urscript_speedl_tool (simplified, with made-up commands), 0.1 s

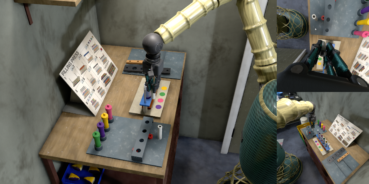R 38 902 1064, 1 100 -1, -90 1 43, 16. Camera 1140, -2 66 75, 100 3 0

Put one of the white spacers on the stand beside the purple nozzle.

speedl(in_tool([-0.069, 0.119, -0.142, -0.02, -0.01, -0.10]), a=5)
rq_move(231)
